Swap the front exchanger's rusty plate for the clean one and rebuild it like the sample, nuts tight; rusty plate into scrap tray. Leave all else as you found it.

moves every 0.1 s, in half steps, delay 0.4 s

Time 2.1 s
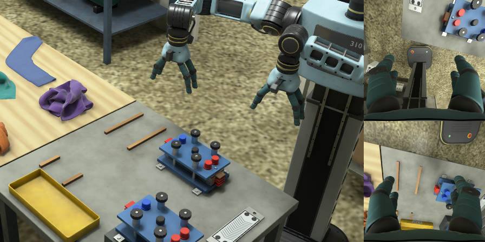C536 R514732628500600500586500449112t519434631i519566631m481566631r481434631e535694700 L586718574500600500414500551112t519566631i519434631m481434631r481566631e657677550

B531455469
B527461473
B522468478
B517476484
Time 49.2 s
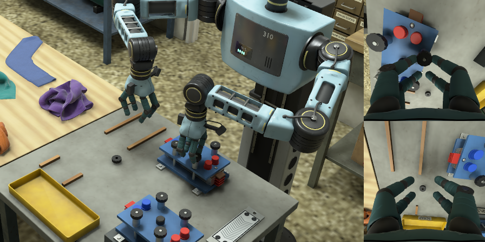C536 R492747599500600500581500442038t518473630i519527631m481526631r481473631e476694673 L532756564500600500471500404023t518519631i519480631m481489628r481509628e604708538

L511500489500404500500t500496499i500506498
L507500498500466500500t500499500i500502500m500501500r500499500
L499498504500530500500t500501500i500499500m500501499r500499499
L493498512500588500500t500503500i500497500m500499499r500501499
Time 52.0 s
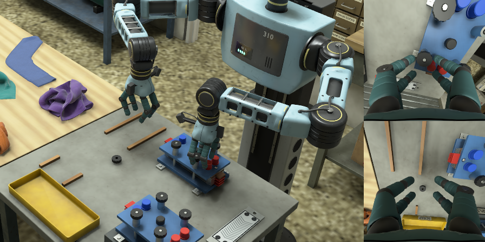C536 R493747599500600500581500442038t518473630i519527631m481526631r481473631e476694673 L541756560500600500551500586034t518525631i519475631m481475631r481525631e613700533

L487498500500602500500t500495500i500505500m500504500r500496500
L492500501500564500500t500499500i500504500m500504500r500496500
Lt500493498i500510497m500508498r500492498
Lt500482493i500526489m500524490r500476490
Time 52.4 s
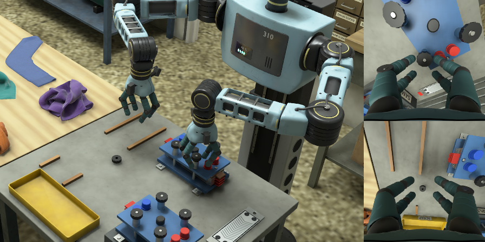C536 R493747599500600500581500442038t518473630i519527631m481526631r481473631e476694673 L538756558500600500599500515030t518523631i519477631m481477631r481523631e610699534

Lt500473487i500537479m500535480r500465480
Lt500477489i500533482m500526485r500474485
L503498500500494500500t500480492i500529486m500512494r500487494
L507498501500470500500t500484495i500524490m500507497r500493497
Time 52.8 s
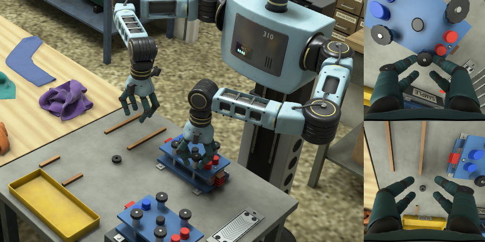C536 R493747599500600500581500442038t518473630i519527631m481526631r481473631e476694673 L536756558501600500598499479024t518520631i519480631m481483630r481517630e608698534

L512498501500440500500t500486495i500522491m500505498r500495498
L519498502500404500500t500487496i500519493m500503499r500497499
L522498505500376500500t500489497i500517494m500501500r500499500
L523498510500360500500t500490497i500515495m500500501r500501500
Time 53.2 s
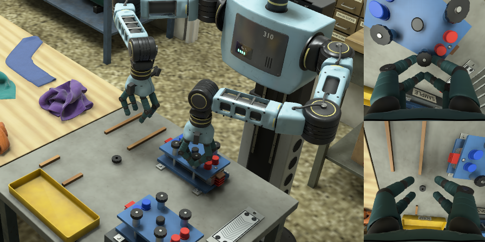C536 R493747599500600500581500442038t518473630i519527631m481526631r481473631e476694673 L536756558501600500598499481022t518519630i519481631m481494626r481505626e609698534

L522498515500354500500t500491498i500513496m500498501r500502501
L518498519500354500500t501492498i500511496m500497501r500503501
L514498521500354500500t501494498i500510497m500496501r500504501
L508498522500352500500t500495499i500508498m500495502r500505502
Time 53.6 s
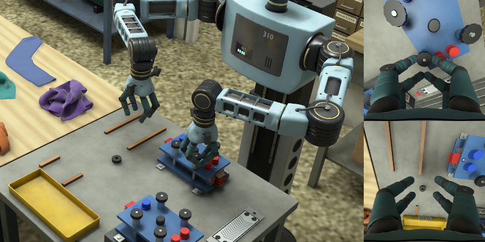C536 R493747599500600500581500442038t518473630i519527631m481526631r481473631e476694673 L539756558500600500592500539023t518519631i519480631m481493627r481506627e611699534

L504498524500352500500t500496499i500507498m500495502r500505502
L499498524500352500500t500495499i500508498m500497501e485508506
L494500523500352500500t500494498r500501500e482506506
L490500520500352500500
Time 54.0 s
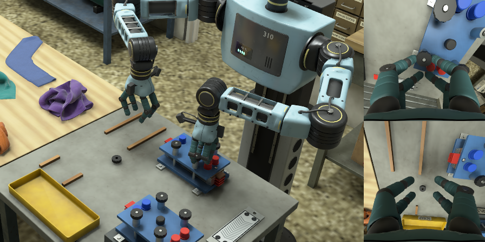C536 R493747599500600500581500442038t518473630i519527631m481526631r481473631e476694673 L541756561500600500529500596023t519519631i519480631m481490628r481510628e613701533

L485500516500352500500
L483498512500352500500t500493498i500510497m500502499r500498499
L481498508500352500500t500492498i500513496m500504499r500496499
L480498502500354500500i500514496m500505499
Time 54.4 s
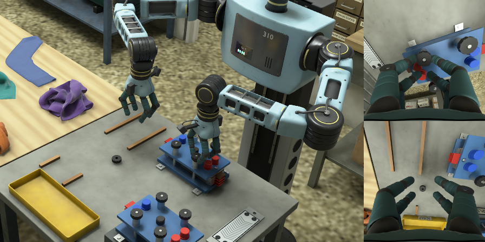C536 R492747599500600500581500442038t518473630i519527631m481526631r481473631e476694673 L541756565500600500443500582024t518519631i519479631m481487629r481513629e611702534

L478500498500354500500t500491498m500504499
L481500492500352500500t500492498i500512496m500501500r500499500
L483500489500352500500t500494498i500510497m500497501r500503501
L487498484500352500500t500495499i500508498m500495502r500505502
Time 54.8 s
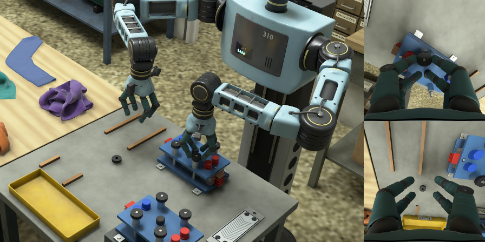C536 R492747599500600500581500442038t518473630i519527631m481526631r481473631e476694673 L537755567500600500400500507023t518519631i519480631m481489629r481511628e608704536

L491498483499352502500t500496499i500506498m500494502r500506502
L496498479499352502500t500497499m500495501
L502500478500354500500i500505499m500496501r500504501
L506500479500354500500i500504499
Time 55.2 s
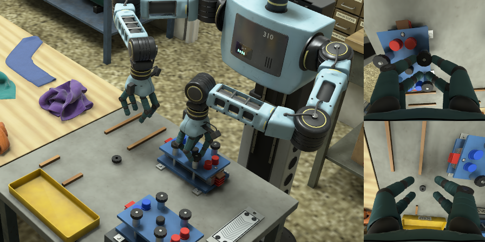C536 R492747599500600500581500442038t518473630i519527631m481526631r481473631e476694673 L533755566500600500432500426023t518519631i519480631m481490629r481510628e605707538

L509500479500356500500t501495499i500508498m500501500r500499500
L512500484500374500500t501492498i500512496m500505498r500494498
L511500489500402500500t500493498i500510497r500495498
L505498497500466500500t500498500i500503500m500501500r500499500
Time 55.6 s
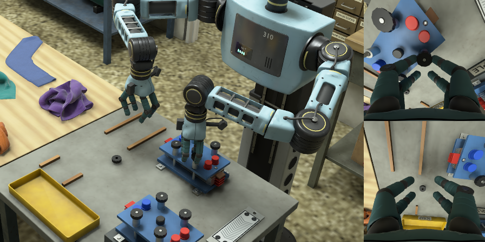C536 R492747599500600500581500442038t518473630i519527631m481526631r481473631e476694673 L532755562500600500515500401024t518520631i519480631m481484630r481516630e605709538

L499498504500528500500t499502500i500498500m500496501r500505501
L493500512500586500500t500504500i500496500m500493502r500508502
L492500519500622500500t500506500i500495500m500491501r500509501
L494498523500640500500m500491501r500508501
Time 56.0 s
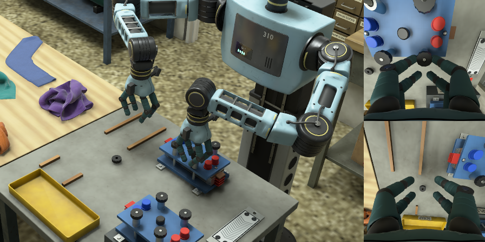C536 R493747599500600500581500442038t518473630i519527631m481526631r481473631e476694673 L534755559500600500576500434024t518520631i519480631m481488629r481512629e607712538

L499498524500646500500t500502500i500498500r500506501
L504498524500648500500
L508498522500648500500m500498500r500503500
L514500521500646500500
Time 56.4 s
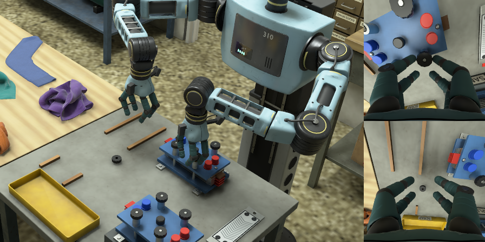C536 R492747599500600500581500442038t518473630i519527631m481526631r481473631e476694673 L533755561500600500534500406032t518524632i519476632m481481630r481519630e605710538

L519500518502646501500m500499500r500501500
L523500513502646501500
L524498509502648501500
L525498504500648500500
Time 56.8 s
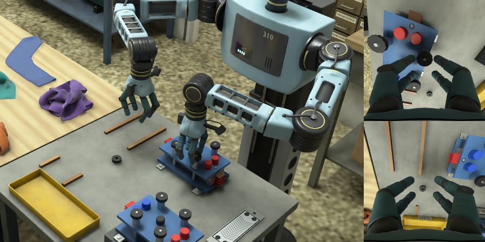C536 R492747599500600500581500442038t518473630i519527631m481526631r481473631e476694673 L533755565500600500448500415035t518525632i519474632m481476631r481524631e604708538

L526498500500648500500
L525500494500646500500
L521498489500646500500
L520498485500646500500
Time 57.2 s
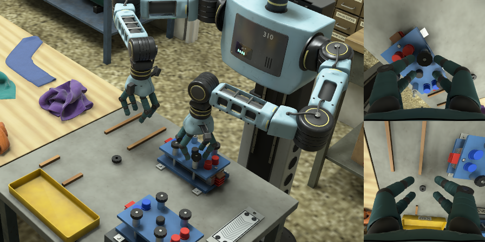C536 R493747599500600500581500442038t518473630i519527631m481526631r481473631e476694673 L536755567500600500401500487035t518525632i519474632m481475631r481525631e606705537

L515498481500648500500
L510500480500648500500
L505500478500648500500
L500500477500646500500
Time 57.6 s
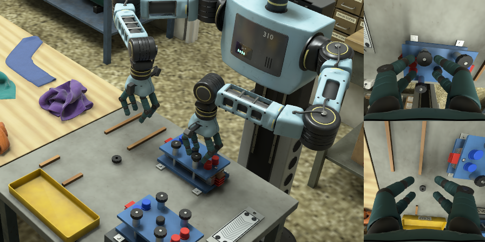C536 R492747599500600500581500442038t518473630i519527631m481526631r481473631e476694673 L540755566500600500421500561035t518525632i519474632m481475631r481525631e609703535

L496498479500646500500
L492498481500646500500
L487498484500648500500
L481500488500648500500
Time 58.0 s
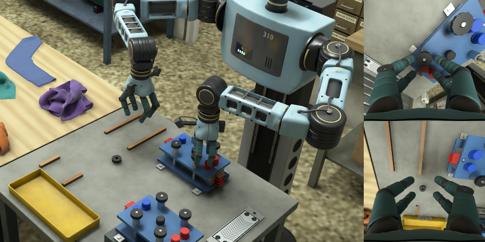C536 R493747599500600500581500442038t518473630i519527631m481526631r481473631e476694673 L541755562500600500509500600035t518525632i519474632m481475631r481525631e612701534

L481500492500644500500t500494499i500507499m500504500r500495500
L482498496500626500500
L487498500500602500500t500494499m500504500r500495500
L492498501500564500500t501500500i500501500m500504500r500496500
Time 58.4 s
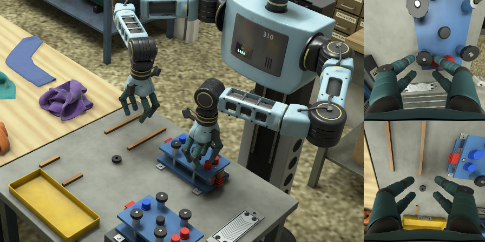C536 R493747599500600500581500442038t518473630i519527631m481526631r481473631e476694673 L540755559500600500583500556035t518525632i519474632m481475631r481525631e612699533

Lt500489497i500517494m500515495r500484495
Lt500479491i500532484m500530485r500470485
Lt500474487i500539477m500535479r500465478
Lt500478490i500533482m500520488r500480488
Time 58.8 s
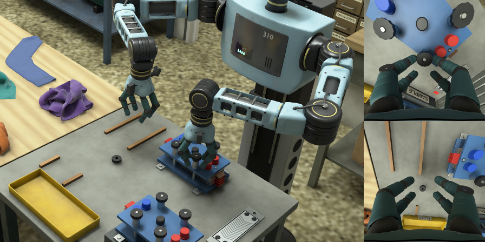C536 R492747599500600500581500442038t518473630i519527631m481526631r481473631e476694673 L536755558501600500599499486026t518521631i519479631m481479631r481520631e609698534

L503498500500496500500t500482493i500528487m500512495r500489494
L507498501500472500500t500484494i500526489m500509496r500491496
L512498501500440500500t500485495i500524490m500507497r500493497
L519498502500404500500t500486496i500522492m500506498r500495498
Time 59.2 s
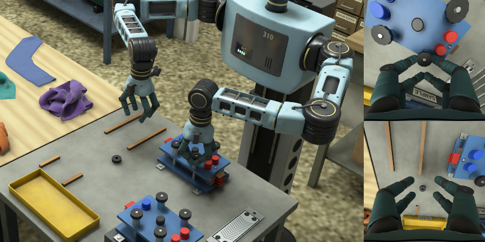C536 R493747599500600500581500442038t518473630i519527631m481526631r481473631e476694673 L536755558501600500598499479021t519519630i519481631m481494625r481505625e608698534

L522498505500376500500t500488497i500520493m500504499r500496499
L523498510500360500500t500489497i500518494m500502500r500497499
L522498515500354500500t500491497i500516495m500500501r500499500
L518500519500354500500t500493498i500512496m500497501r500503501
